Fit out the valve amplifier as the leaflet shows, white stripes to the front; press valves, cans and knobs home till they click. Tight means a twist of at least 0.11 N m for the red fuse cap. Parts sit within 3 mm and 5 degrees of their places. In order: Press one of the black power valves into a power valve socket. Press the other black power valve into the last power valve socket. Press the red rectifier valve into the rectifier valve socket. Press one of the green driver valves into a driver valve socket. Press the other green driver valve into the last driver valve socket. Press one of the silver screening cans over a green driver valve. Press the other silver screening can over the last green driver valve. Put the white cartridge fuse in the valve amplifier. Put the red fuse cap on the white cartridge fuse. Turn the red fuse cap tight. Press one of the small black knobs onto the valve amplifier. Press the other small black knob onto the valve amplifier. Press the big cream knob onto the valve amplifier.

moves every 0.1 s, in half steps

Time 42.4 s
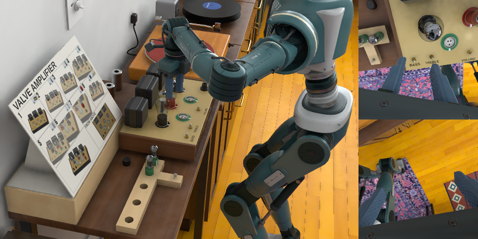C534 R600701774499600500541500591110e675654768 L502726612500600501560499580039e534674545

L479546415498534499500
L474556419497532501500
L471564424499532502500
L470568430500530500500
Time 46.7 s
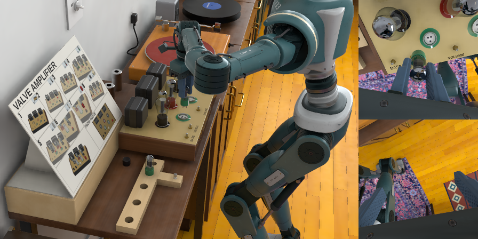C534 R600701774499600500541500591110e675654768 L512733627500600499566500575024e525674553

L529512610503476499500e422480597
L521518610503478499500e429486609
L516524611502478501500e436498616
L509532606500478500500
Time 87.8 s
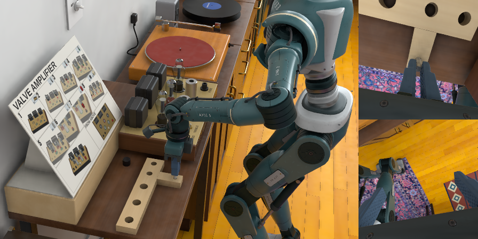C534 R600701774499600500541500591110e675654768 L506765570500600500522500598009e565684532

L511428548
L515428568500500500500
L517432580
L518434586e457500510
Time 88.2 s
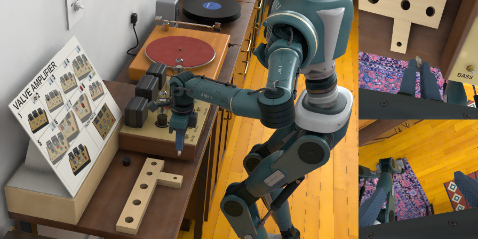C534 R600701774499600500541500591110e675654768 L508752581500600500522500598009e563683532

L518438589
L519442591
L521448595
L522454598
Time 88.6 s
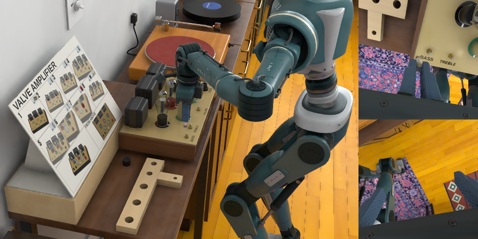C534 R600701774499600500541500591110e675654768 L513737602500600499522501597009e550680537

L521460600
L521464602
L523468604e405452576
L524474606
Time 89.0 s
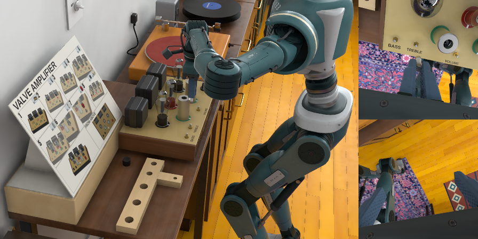C534 R600701774500600500541500591110e675654768 L518729624500600499523501597009e529672550

L524480606503500499500
L522486608
L522492608
L522500608e444474619
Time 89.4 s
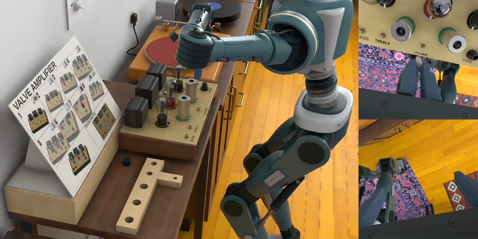C534 R600701774500600500541500591110e675654768 L523726646500600499523501597009e513664572

L522508608e456478622
L522518608
L522528605
L519542599
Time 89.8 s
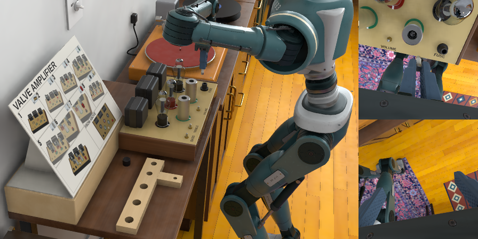C534 R601701774500600500541500591110e675654768 L527728666500600499523501597009e505662598

L517554588
L511562560
L504560534
L498546513e498522518
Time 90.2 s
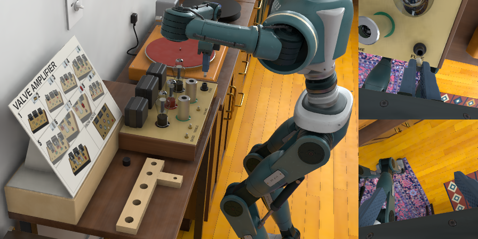C534 R600701774499600500541500591110e675654768 L531741682500600500522500597009e503669614

L498530503e501508510
Le501504503
hold
hold
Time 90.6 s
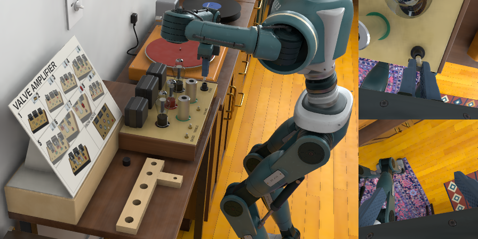C534 R600701774499600500541500591110e675654768 L531745682500600500522500597009e503670615

hold
L500502500
L503506499
L503508499
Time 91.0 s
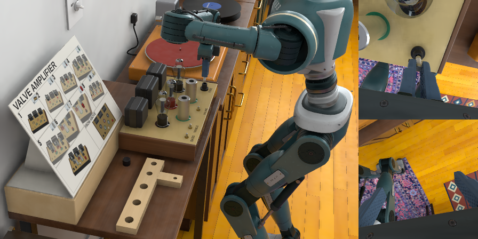C534 R600701774499600500541500591110e675654768 L531745682500600500522500597009e503670615

L503510499
L500510500
L500510500
L500510500
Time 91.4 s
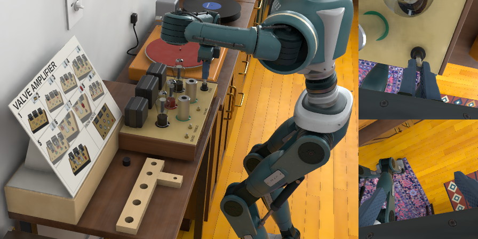C534 R600701774499600500541500591110e675654768 L531748682500600500522500597009e503671616

L500510500
L500512500
L500512500
L500510500
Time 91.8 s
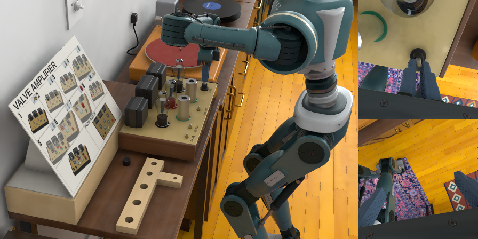C534 R600701774499600500541500591110e675654768 L531750682500600500522500597009e503673616

L498510499
L500510500
L500510500
L500510500
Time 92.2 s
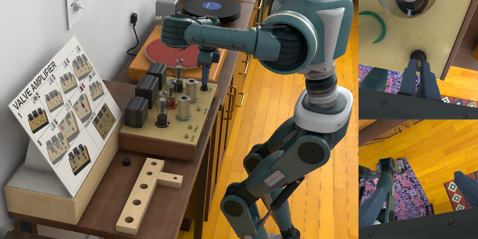C534 R600701774499600500541500591110e675654768 L531752682500600500522500597009e503674616

L500510500
L500510500
L500500500
hold
hold
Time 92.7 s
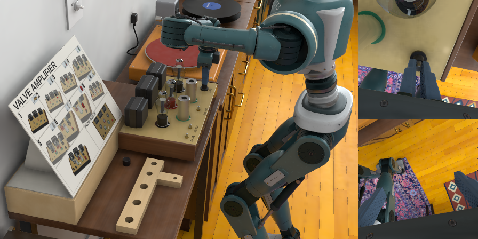C534 R600701774499600500541500591110e675654768 L531753682500600500522500597009e503675616

hold
hold
hold
L500500500500500500515
hold
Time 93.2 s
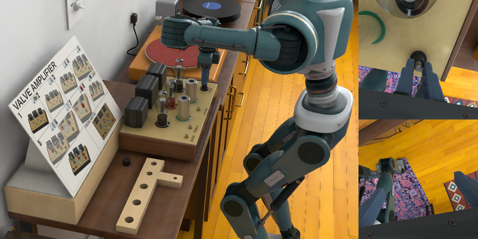C534 R600701774499600500541500591110e675654768 L531753682500600500522500597015e503675616

hold
hold
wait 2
L500488500
L497474501500502500522
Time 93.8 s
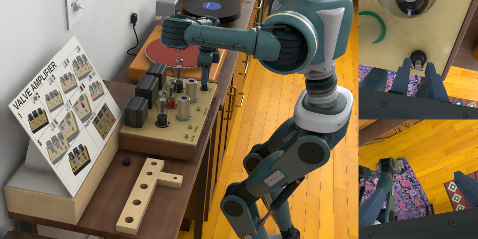C534 R600701774499600500541500591110e675654768 L531751682500600500523500597024e503674616

L494452498500504500500
L487432494498504499500
L481412490499506497500
L469402485499508497500
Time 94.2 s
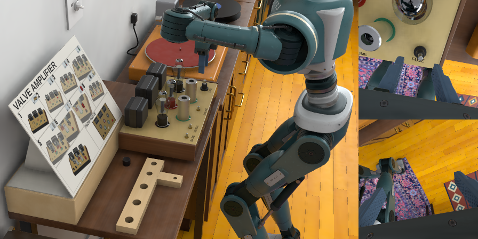C534 R600701774499600500541500591110e675654768 L528736681501600500526500596046e503668612

L453408476498510496500
L436422470498512496500e509464451
L419446463499516494500
L409466457499516494500
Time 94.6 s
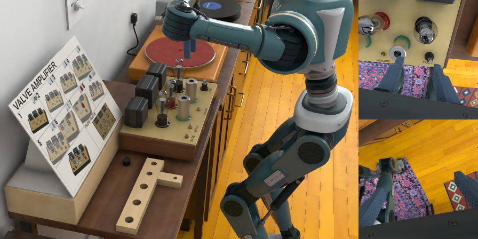C534 R601701774499600500541500591110e675654768 L514721674504600499536499593046e504661601

L402486452496518495500
L402496452496518495500
L400506451496518495500
L400512451496518495500
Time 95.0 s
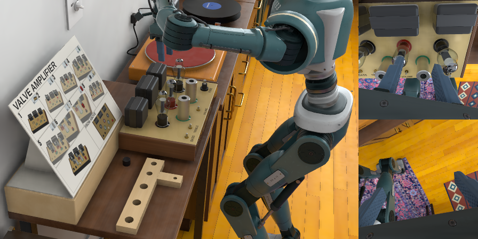C534 R600701774499600500541500591110e675654768 L495720665508600497546499589046e505664593

L402518452497518498500
L404524454497518498500e498512499
L405534455495518497500e496514509
L410546458495516497500e495524516
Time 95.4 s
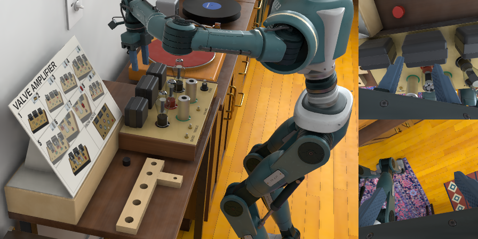C534 R601701774499600500541500591110e675654768 L473726654511599493558499581046e504668593

L420564462497514498500e492530523
L433580468497514498500
L450594477498512499500
L467602485498510499500
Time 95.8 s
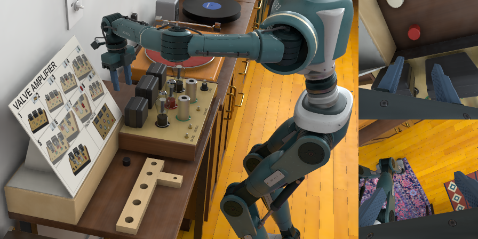C534 R600701774499600500541500591110e675654768 L460743648513599490565499576046e503676598

L476606489497508501500
L483602493499506502500
L491580496499504502500
L496554499500504500500e501520520
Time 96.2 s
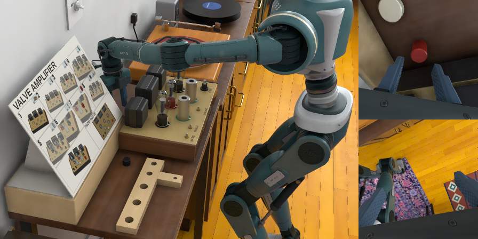C534 R600701774499600500541500591110e675654768 L457762647513598488568500573046e503687603

L497526501e501508513
L499510502
hold
L500500500
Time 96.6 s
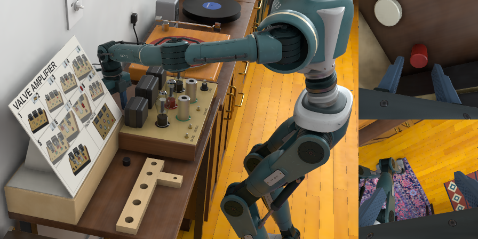C534 R600701774499600500541500591110e675654768 L457764647513598488569499573046e503688605

hold
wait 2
L501498498
hold
hold
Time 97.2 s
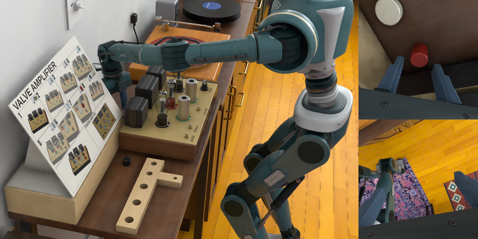C534 R600701774499600500541500591110e675654768 L457764646513599489569500573046e503688604

hold
L501518498
L503534499
L503540499
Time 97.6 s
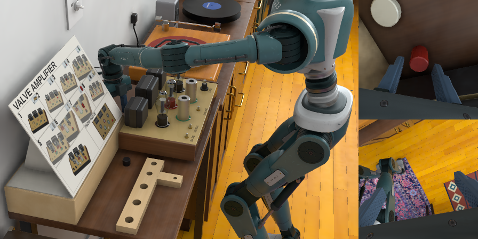C534 R600701774499600500541500591110e675654768 L457769646513598488569499573046e503690605

L500534500
L500520500
hold
L500500500499498502500
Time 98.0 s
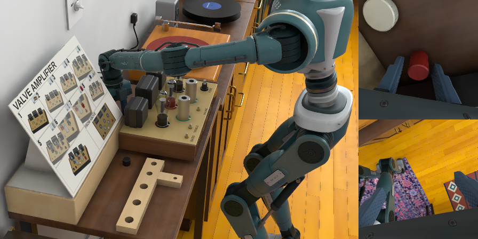C534 R600701774499600500541500591110e675654768 L457772646513598488569499573046e504692607

L500500500499498502460
L500500500500500500460
L500500500500500500460
L500500500500500500466
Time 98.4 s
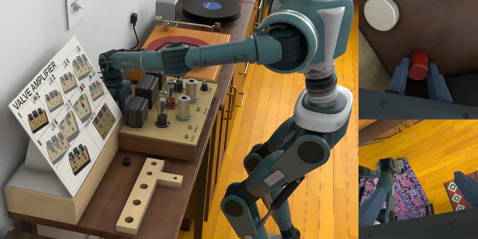C534 R600701774499600500541500591110e675654768 L457772646513598488568500573029e504692606

hold
L500500500
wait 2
L500494500
L500484500
L500462500500498500500
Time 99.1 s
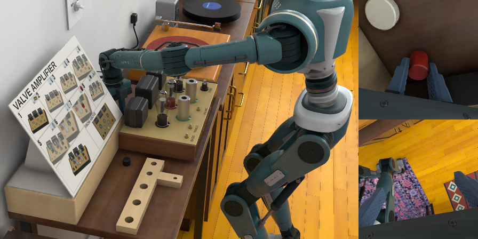C534 R600701774499600500541500591110e675654768 L457771646512599488568500573029e503691606

L502442501
L504418501501496498500e494454477
L509402501501494498500e495446475
L513394502500492500500e499442473
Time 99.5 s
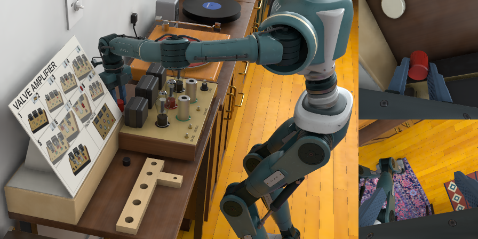C534 R600702774500600500541500591110e675655768 L458755646513599489566500575029e503683601

L518394505500494500500
L528400504498492499500
L539404506499492497500
L556414510499490497500
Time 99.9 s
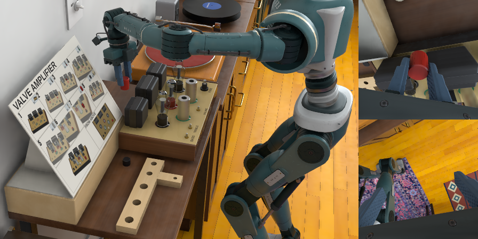C534 R600702774500600500541500591110e675653768 L464733647513599489562500578029e503672595

L571424513501488498500e512458467
L583440519500486500500e513464470
L590450523498484499500
L596464529499484497500
